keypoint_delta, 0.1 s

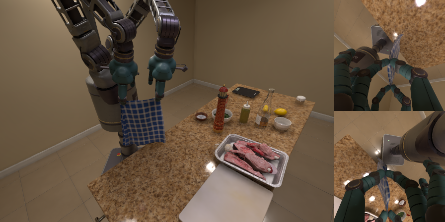R -256 387 771, -24 94 24, -6 -27 96, 0, tips 0 -29 231, 37 124 232, 0 -3 231, -37 125 232. L -74 389 778, -21 95 22, 8 24 -97, 0, tips 0 17 232, 37 -125 232, 0 -10 235, -37 -124 232. Camera 1679, -3 53 84, 100 6 0

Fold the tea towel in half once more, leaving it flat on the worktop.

R494501502499500506494498504t500514495i500500500m500483490r500500500 L491501527501498506496496505t500482492i500500500m500528486r500499500
